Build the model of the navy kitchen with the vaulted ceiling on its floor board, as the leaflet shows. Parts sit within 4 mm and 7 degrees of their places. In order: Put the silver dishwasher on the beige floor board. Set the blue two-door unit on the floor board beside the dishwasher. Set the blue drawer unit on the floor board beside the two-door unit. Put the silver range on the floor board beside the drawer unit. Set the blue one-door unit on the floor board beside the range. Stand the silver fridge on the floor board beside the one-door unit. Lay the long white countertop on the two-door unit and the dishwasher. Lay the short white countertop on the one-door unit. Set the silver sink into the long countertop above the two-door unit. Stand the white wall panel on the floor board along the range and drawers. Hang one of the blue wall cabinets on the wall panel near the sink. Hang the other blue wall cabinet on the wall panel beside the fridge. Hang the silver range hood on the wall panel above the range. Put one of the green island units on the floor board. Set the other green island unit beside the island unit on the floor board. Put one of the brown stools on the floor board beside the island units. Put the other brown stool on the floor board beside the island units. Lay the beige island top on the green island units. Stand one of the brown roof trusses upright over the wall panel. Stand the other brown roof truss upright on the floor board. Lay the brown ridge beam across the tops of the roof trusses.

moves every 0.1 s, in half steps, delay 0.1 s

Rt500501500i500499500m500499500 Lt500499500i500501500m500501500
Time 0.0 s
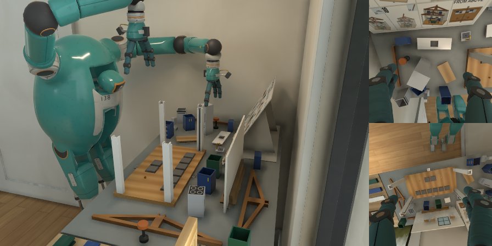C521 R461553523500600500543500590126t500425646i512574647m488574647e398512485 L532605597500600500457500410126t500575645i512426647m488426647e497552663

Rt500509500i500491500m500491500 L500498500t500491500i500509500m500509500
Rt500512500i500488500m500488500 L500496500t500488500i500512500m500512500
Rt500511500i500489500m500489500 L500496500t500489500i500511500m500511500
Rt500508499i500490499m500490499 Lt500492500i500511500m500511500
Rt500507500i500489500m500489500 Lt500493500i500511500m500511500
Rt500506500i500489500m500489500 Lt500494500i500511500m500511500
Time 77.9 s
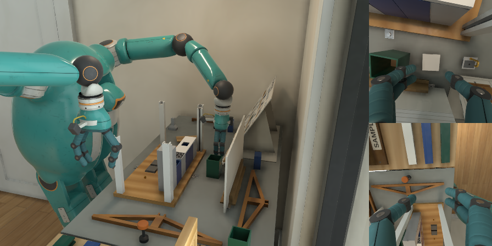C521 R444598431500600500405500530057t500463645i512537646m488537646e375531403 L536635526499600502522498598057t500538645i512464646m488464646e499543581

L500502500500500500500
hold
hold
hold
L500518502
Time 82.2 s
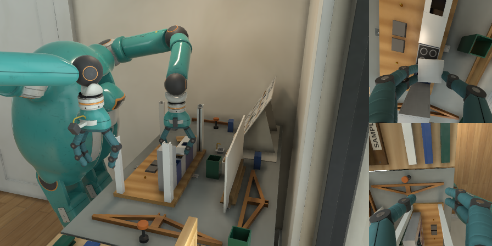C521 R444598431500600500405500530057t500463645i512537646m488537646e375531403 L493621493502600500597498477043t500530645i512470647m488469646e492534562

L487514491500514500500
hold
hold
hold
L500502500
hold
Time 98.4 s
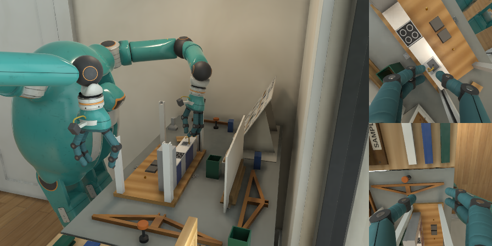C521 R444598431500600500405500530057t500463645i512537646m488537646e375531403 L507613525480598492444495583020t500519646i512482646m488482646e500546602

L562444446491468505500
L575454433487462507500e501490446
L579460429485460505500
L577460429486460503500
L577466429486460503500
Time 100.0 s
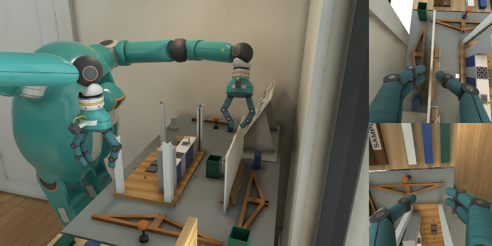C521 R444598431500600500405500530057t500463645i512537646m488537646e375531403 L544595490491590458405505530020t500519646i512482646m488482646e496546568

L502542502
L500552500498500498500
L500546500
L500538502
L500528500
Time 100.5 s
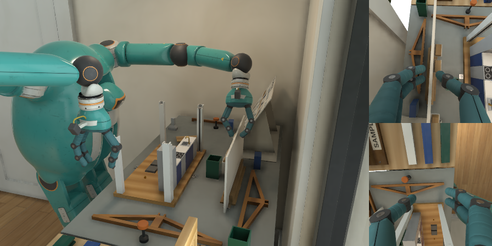C521 R444598431500600500405500530057t500463645i512537646m488537646e375531403 L544605491492590458405506529020t500519646i512482646m488482646e497552570

hold
L500504500
hold
hold
Lt500495500i500504500m500504500
hold
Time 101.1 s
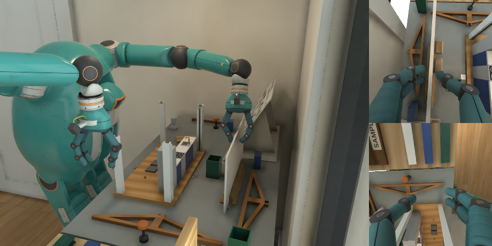C521 R444598431500600500405500530057t500463645i512537646m488537646e375531403 L544608491492590458405506529020t500519646i512482646m488482646e497553570

Lt500495500i500504500m500504500
Lt500495500i500504500m500504500
Lt500495500i500504500m500504500
Lt500495500i500504500m500504500
Lt500495500i500504500m500504500
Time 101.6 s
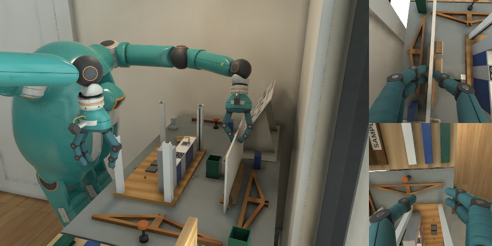C521 R444598431500600500405500530057t500463645i512537646m488537646e375531403 L544608491492590458405506529006t500511646i512488646m488488646e497553570

Lt500499500i500505500m500504500
Lt500495498i500503499m500503499
Lt500485492i500510495m500510495
Lt500476486i500516492m500516492
Lt500474484i500519490m500518490
L500486500t500475485m500518491
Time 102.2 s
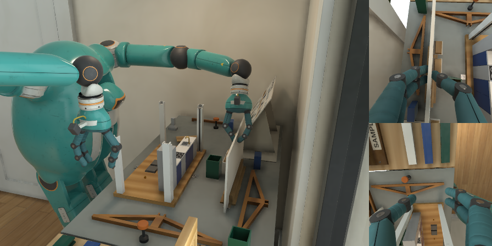C521 R444598431500600500405500530057t500463645i512537646m488537646e375531403 L544608491492590458405506529000t500508645i512490646m488491646e497553570

L500464500
L500436500t500476486
L498414502
L485404507
L467404513
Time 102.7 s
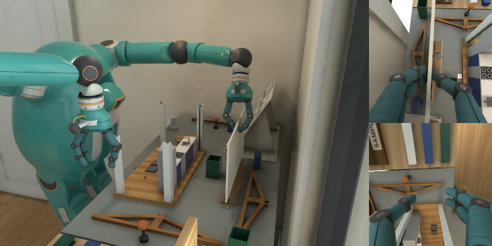C521 R444598431500600500405500530057t500463645i512537646m488537646e375531403 L544593491493590457405506529000t500508645i512491646m488491646e497544571

L448410521
L435416526502500502500e502442564
L431424527
L427428527
L425426527
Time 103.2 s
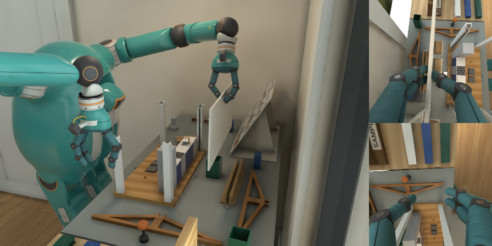C521 R444598431500600500405500530057t500463645i512537646m488537646e375531403 L528571497492590458404505529000t500508645i512491646m488491646e497530588

L425426529
L427434529
L429442527
L437460524e485470535
L452480519
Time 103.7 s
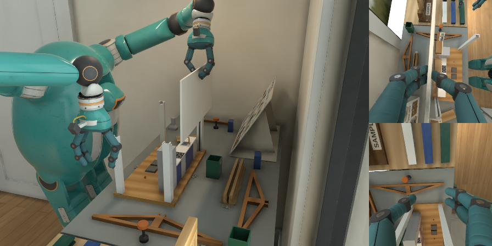C521 R444598431500600500405500530057t500463645i512537646m488537646e375531403 L509553504492590458405505529000t500508645i512491646m488491646e493520600

L469496513
L483500504
L494500501
hold
hold
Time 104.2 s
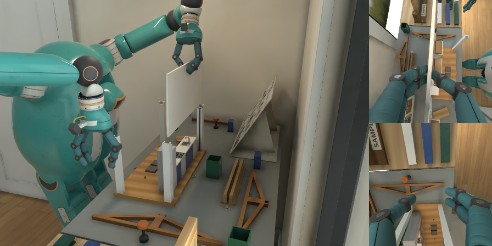C521 R444598431500600500405500530057t500463645i512537646m488537646e375531403 L503552507492590458405505529000t500508645i512491646m488491646e492519602

hold
hold
hold
L496510502496500500500
L494522503492500499500
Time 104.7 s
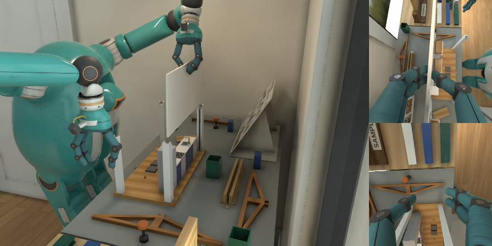C521 R444598431500600500405500530057t500463645i512537646m488537646e375531403 L503552507492590457405505529000t500508645i512491646m488491646e493520603

L496520504494500499500
L498514502
L498510500
L500512500
L503508506
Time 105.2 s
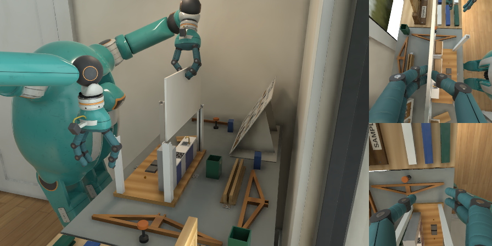C521 R444598431500600500405500530057t500463645i512537646m488537646e375531403 L502557507492589454405507529000t500508645i512491646m488491646e493522606

L505504513
L501504508
L498508500502500498500
L499510494504500498500
L499512494
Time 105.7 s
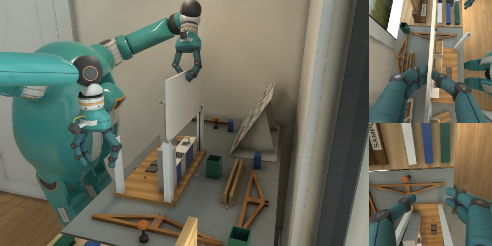C521 R444598431500600500405500530057t500463645i512537646m488537646e375531403 L502560508493589455405507529000t500508645i512491646m488491646e493523606

L499512494502500500500
L496512496
L498506496
hold
L500500500
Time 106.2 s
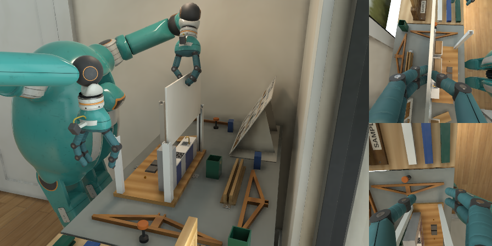C521 R444598431500600500405500530057t500463645i512537646m488537646e375531403 L502562507493590457405506529000t500508645i512491646m488491646e494524605

hold
L500502502500500498500
L496516502
L492534499500500496500
L494554499e503514506
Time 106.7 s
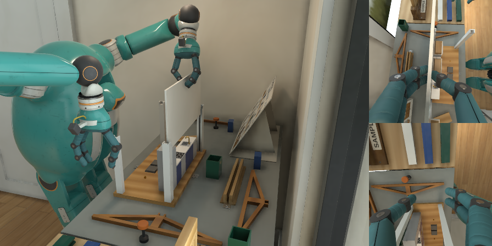C521 R444598431500600500405500530057t500463645i512537646m488537646e375531403 L501566507494590457405508529000t500508645i512491646m488491646e494525606

L498566500e505522507
L500568502e507528507
L498570502e510530503
L498558502e508524501
L496546502t500478487i500520490m500519490e506520501
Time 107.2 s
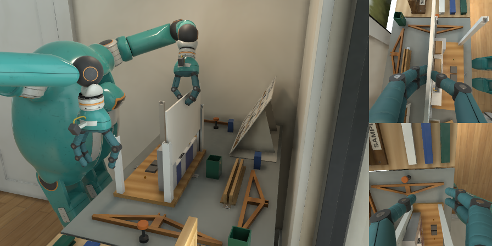C521 R444598431500600500405500530057t500463645i512537646m488537646e375531403 L501583507495590457405509529000t500507645i512490646m488490646e496531607

L496530500e504514500
L496522500500500502500e502510500
L496516502
L496512502
hold
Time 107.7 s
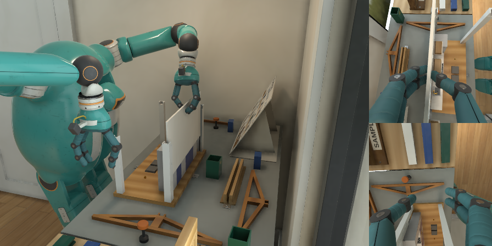C521 R444598431500600500405500530057t500463645i512537646m488537646e375531403 L502588507495590456405509529000t500507645i512490646m488490646e497534607

hold
hold
hold
hold
L496522500
L498548500
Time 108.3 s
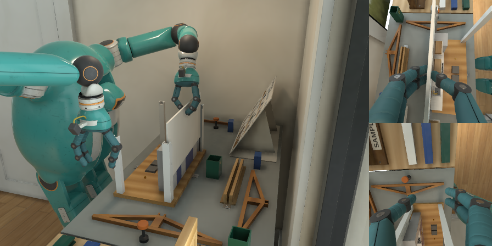C521 R444598431500600500405500530057t500463645i512537646m488537646e375531403 L502589507495590456405509529000t500507645i512490646m488490646e497535607

L498562502
L498562500
L498552500
L500538500500500502500
L500524500
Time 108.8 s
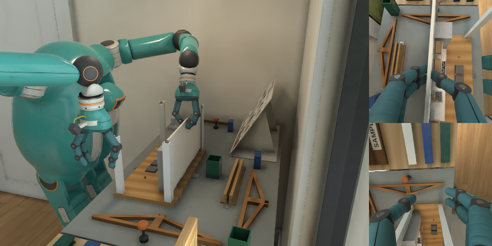C521 R444598431500600500405500530057t500463645i512537646m488537646e375531403 L502604506495590457405508529000t500507645i512490646m488490646e498542606

L500514500
L500506500
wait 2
L500504500t500488495i500511496m500510496
Lt500501500i500501500m500501500
Lt500502500i500499500m500499500
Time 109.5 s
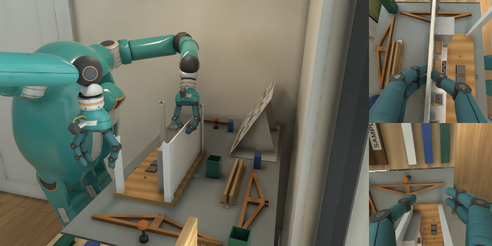C521 R444598431500600500405500530057t500463645i512537646m488537646e375531403 L502606506494590456405508529001t500508645i512490646m488490646e498543606

Lt500502500i500497500m500497500
Lt500503500i500496500m500496500
Lt500509500i500492500m500492500
Lt500518500i500484500m500484500
Lt500523500i500479500m500479500
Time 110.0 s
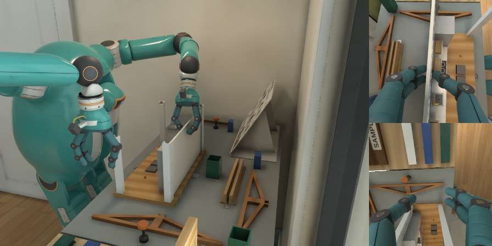C521 R444598431500600500405500530057t500463645i512537646m488537646e375531403 L502607506494590457405508529020t500518645i512481646m488481646e499544606

Li500484500m500484500
hold
hold
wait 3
L500498500
hold
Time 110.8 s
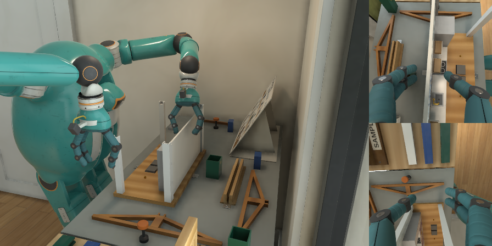C521 R444598431500600500405500530057t500463645i512537646m488537646e375531403 L502607506494590456405508529053t500536645i512465647m488466646e499544606

L500490500
L500474500
L500460500e496474502
L500450500e494468501
L502450500
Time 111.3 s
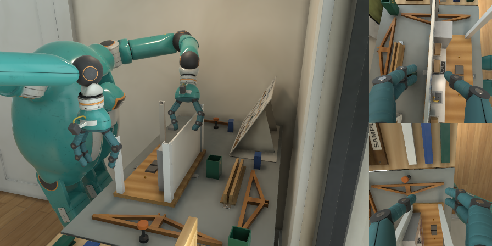C521 R444598431500600500405500530057t500463645i512537646m488537646e375531403 L502600506494590456405508529053t500536645i512465647m488466646e498539606

L502456500
L500470500
L500486500
hold
hold
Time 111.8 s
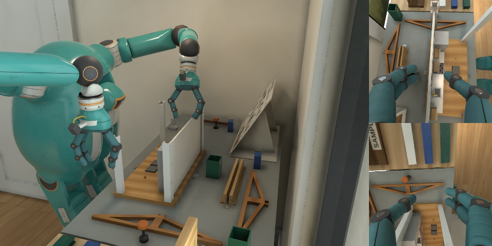C521 R444598431500600500405500530057t500463645i512537646m488537646e375531403 L502592506494590456405508529053t500536645i512465647m488466646e497536607

B500500495
B499500481
B498500464
B498499450
B498499446
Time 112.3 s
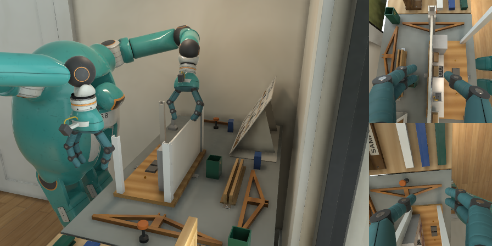C521 R436598428500600500407500537057t500463645i512537646m488537646e361531405 L499592499491590457407507536053t500536645i512465647m488466646e503536597

B498499450
B498500465
B499500483
hold
hold
